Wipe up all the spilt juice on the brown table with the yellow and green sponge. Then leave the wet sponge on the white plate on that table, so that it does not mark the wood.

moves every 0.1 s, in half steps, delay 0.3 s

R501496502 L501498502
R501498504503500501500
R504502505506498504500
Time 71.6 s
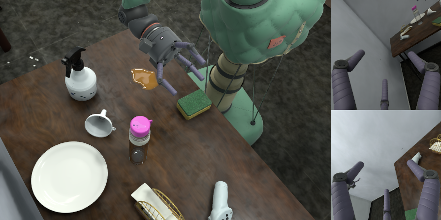C559 R535657367564507423425530441102e515569431 L694657377424507436438521576102e720584466

R507508506514496510500
R510514509525494514500 L501496504
R512518510534494521500
R513524512538494526500
R513528512540496532500
R513532512541498534500
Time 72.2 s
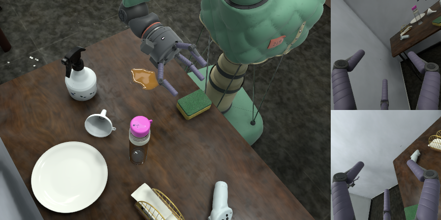C559 R536658368565514425425531441102e516567432 L694657377424507436438521576102e720584466

R511532511538500539500
R511532511536500540500
R508534510533502543500
R508534510532502544500
R508534510529502547500
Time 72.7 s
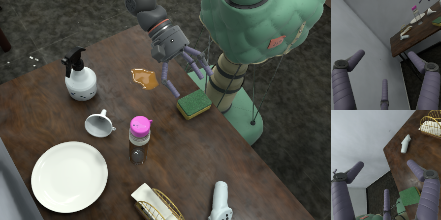C559 R538664369561544434421530447102e525557436 L694657377424507436438521576102e720584466

R510534509527502548500
R511534511523502549500
R512536515523502549500
R513536518521502550500
R514538520521502550500
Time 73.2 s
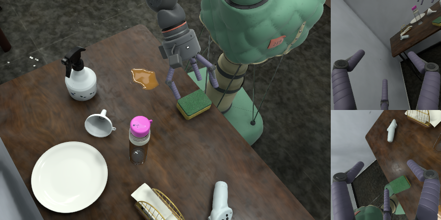C559 R540671371543572446413516453102e534550440 L694657377424507436438521576102e720584466

R516538524520502552500
R518538530520500552500
R517538534518500553500
R517540539517500551500
R516540541515502552500
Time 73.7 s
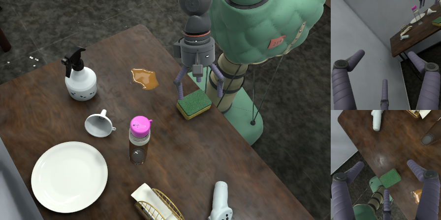C559 R543679374516589457411494455102e539549442 L694657377424507436438521576102e720584466

R514540544514502553500
R514540544509502552500
R514540544505504554500
R514538542498504552500
R515538539492504548500
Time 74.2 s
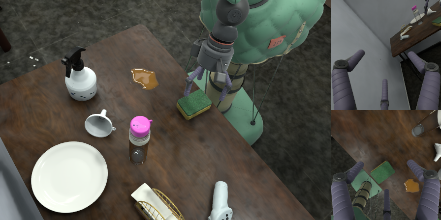C559 R546688380484593468417470453102e543553438 L694657377424507436438521576102e720584466

R513532534488504541500
R512526525488502530500
R509516518491502521500
R504508511493500511500
hold
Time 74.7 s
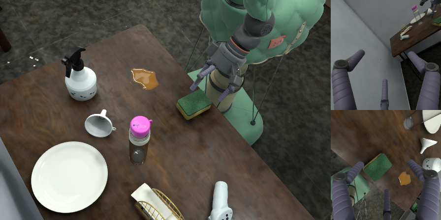C559 R549696388454583469430444455102e550564425 L694657377424507436438521576102e720584466

hold
hold
hold
hold
hold
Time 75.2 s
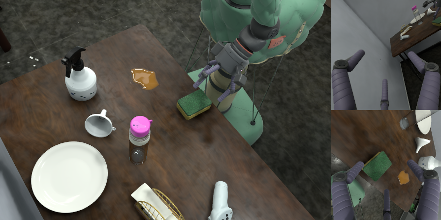C559 R550698390446577465435436458102e554569420 L694657377424507436438521576102e720584466

R499496503
R497494503
hold
hold
hold
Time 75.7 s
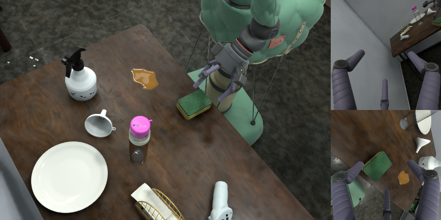C559 R550698390446577465435436458102e554569420 L694657377424507436438521576102e720584466

R498500501
R493510498
R485526493
R474546488
R468560482
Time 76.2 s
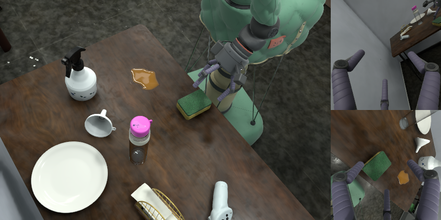C559 R550697390447577465435436458102e554568421 L694657377424507436438521576102e720584466

R465562481
R468556484500500500460
R473546487500500500460
R479536491500500500460
R485522493
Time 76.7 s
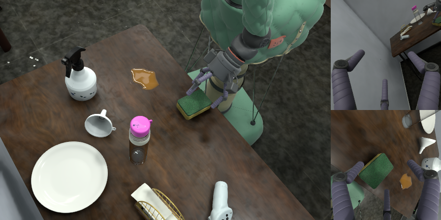C559 R546706388446577466435436458102e552576415 L694657377424507436438521576102e720584466

R492512497500498500460
R496504501500500500474
hold
hold
R498498501
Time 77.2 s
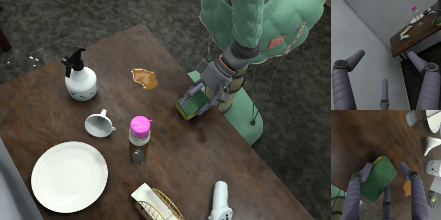C559 R542713385446577466435436458062e550582411 L694657377424507436438521576102e720584466

hold
hold
R494484502
R489468504
R464452513500506500500
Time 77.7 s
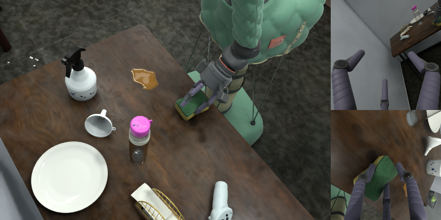C559 R542713385446577466435436458055e550582411 L694657377424507436438521576102e720584466

R436446529500514500500
R402458541500524500500
R379476552500532500500
R371496555500536500500
R377510553500534500500
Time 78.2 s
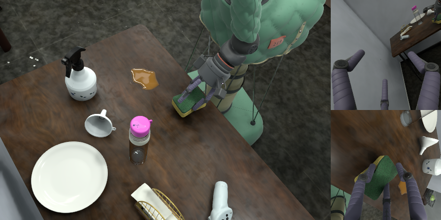C559 R538708387446577467434436460055e547577416 L694657377424507436438521576102e720584466

R405522543500526500500
R436530529
R468524517
hold
R495504504
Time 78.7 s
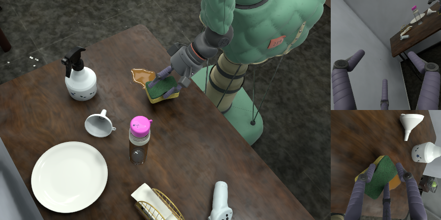C559 R516707396441578479427437474055e538575423 L694657377424507436438521576102e720584466

hold
hold
hold
R498510505
R496520512
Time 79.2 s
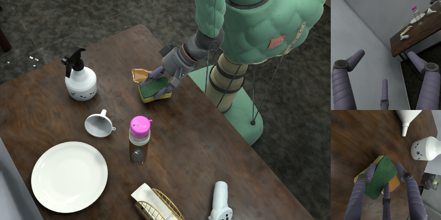C559 R512710398440577480426437476055e535578423 L694657377424507436438521576102e720584466

R491524531
R485518551
R479510574
R476506588
R472502596
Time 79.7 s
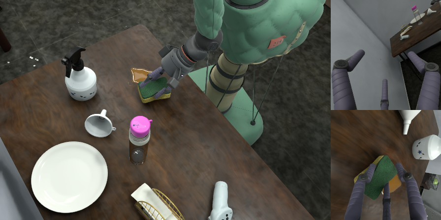C559 R511713399440577480426437476055e534580422 L694657377424507436438521576102e720584466

R470502597
R462500591
R458502580
R454500541
R458500497
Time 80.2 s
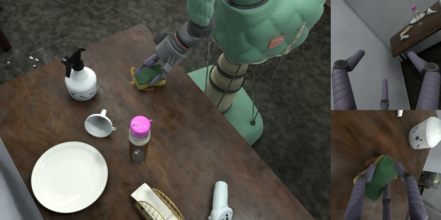C559 R507714413440577480426436476055e530580429 L694657377424507436438521576102e720584466

R476500454
R496500427501500502500
R514500413
R525500407
R528498406
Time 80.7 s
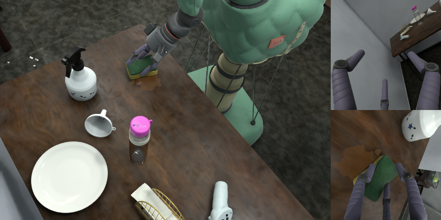C559 R500714420440578480426437476055e527580434 L694657377424507436438521576102e720584466

R529492408
R525466426
R518438446
R511426468 L499496503
R506430483
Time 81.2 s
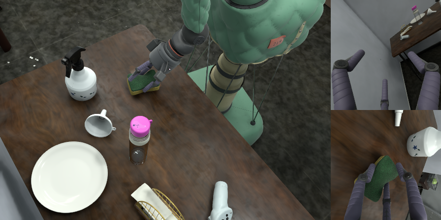C559 R503714403439577481427436476055e530581426 L694657377424507436438521576102e720584466

R503454492
R501474497
hold
hold
hold
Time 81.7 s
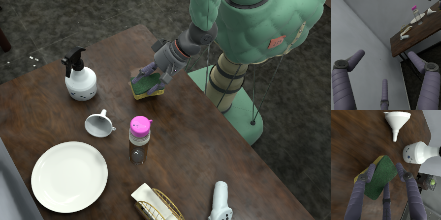C559 R506703396439577480427436476055e535571428 L694657377424507436438521576102e720584466

hold
R495490498500498496500
R488480492502492493500
R475464479505484485500
R465450469506476481500
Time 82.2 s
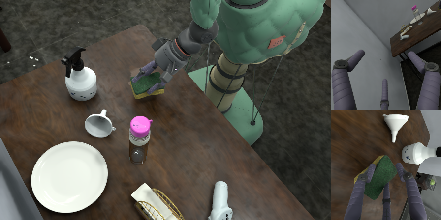C559 R506702395439577480427436476055e535570428 L694657377424507436438521576102e720584466

R454434451504468477500
R446422437502462476500
R440416420496456478500
R435414407493454481500
R431418396490452485500
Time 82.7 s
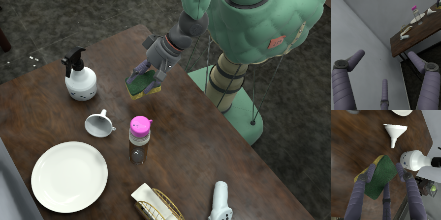C559 R501696391449583477424444467055e535563434 L694657377424507436438521576102e720584466

R428426388488452490500
R426440383487454494500
R422454380489454498500
R422472378489454500500
R421490376493454503500
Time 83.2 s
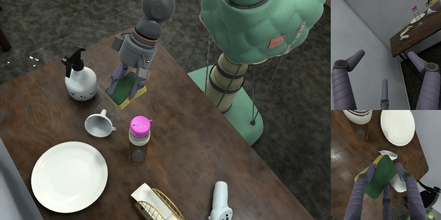C559 R489681373469587461431451447055e533555438 L694657377424507436438521576102e720584466

R423512375493454505500
R428532378494452507500
R438552387493450509500
R446564398493450511500
R457572414492450512500
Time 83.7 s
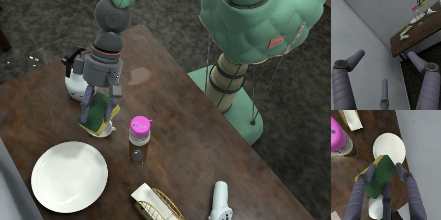C559 R474677350483584449449448431055e524564429 L694657377424507436438521576102e720584466

R465572430490450514500
R472570444489452515500
R477568455487452516500
R483570466489456515500
R486574475488462513500
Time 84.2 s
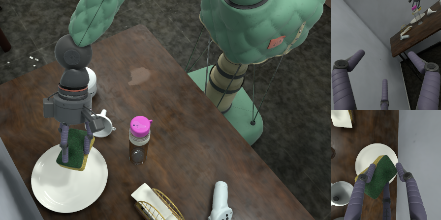C559 R463689330496582443478443421055e512585417 L694657377424507436438521576102e720584466

R492574486
R497568493494486507500
R499556498
R501544502
R501528504
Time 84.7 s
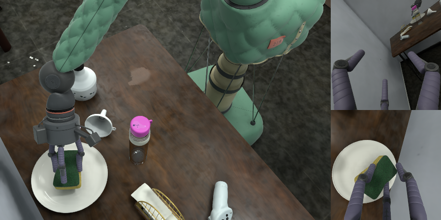C559 R459703323506578437505437422055e506604411 L694657377424507436438521576102e720584466

hold
hold
hold
hold
hold
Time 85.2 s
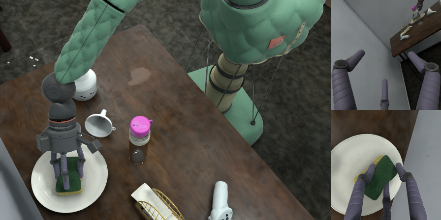C559 R459711322507577436508436423055e505611410 L694657377424507436438521576102e720584466

R501498502500500500533
hold
hold
hold
hold
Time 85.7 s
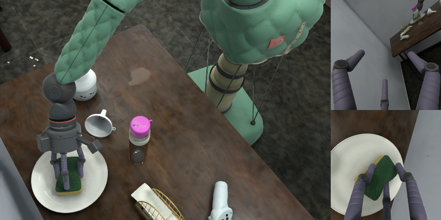C559 R459712322506577437508436423055e505611410 L694657377424507436438521576102e720584466

hold
R501492504500500500514
R502482506
R501470508
R499450513
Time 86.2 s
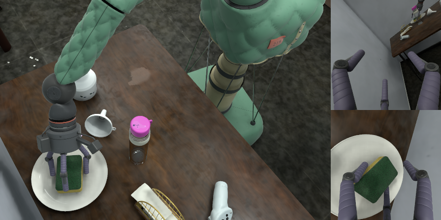C559 R459712322506577437508436423088e505611410 L694657377424507436438521576102e720584466

R499432520
R499416526
R499404530
R497398531
R497400531
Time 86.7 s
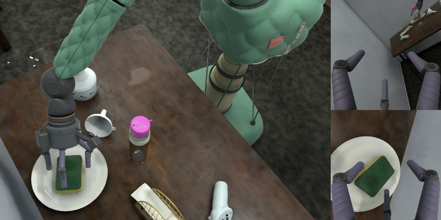C559 R459707324506577437508436423102e505607412 L694657377424507436438521576102e720584466

R499416526
R500434522
R501458515
hold
hold
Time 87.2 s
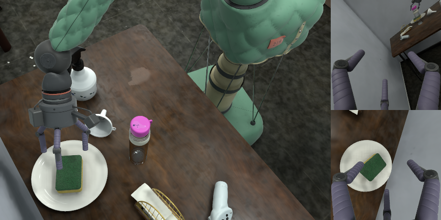C559 R459689329506577437508436423102e508592417 L694657377424507436438521576102e720584466

hold
hold
R501496502
hold
R503494501
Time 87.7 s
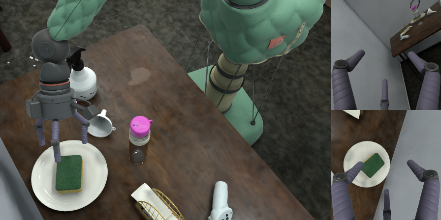C559 R459684330507577437508436423102e509589418 L694657377424507436438521576102e720584466

hold
hold
hold
R501496504
hold
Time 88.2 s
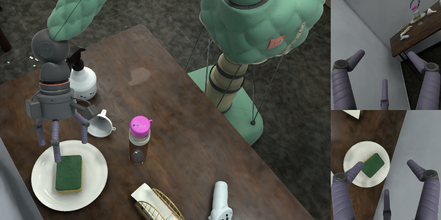C559 R459684330507577437508436423102e509589418 L694657377424507436438521576102e720584466

hold
hold
hold
hold
hold
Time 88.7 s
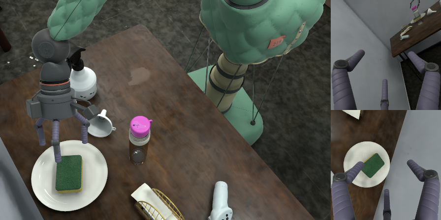C559 R459684330507577437508436423102e509589418 L694657377424507436438521576102e720584466

hold
hold
hold
hold
hold
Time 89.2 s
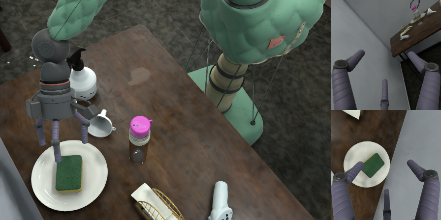C559 R459684330507577437508436423102e509589418 L694657377424507436438521576102e720584466

hold
hold
hold
hold
hold
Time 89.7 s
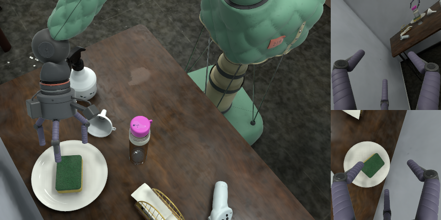C559 R459684330507577437508436423102e509589418 L694657377424507436438521576102e720584466

done
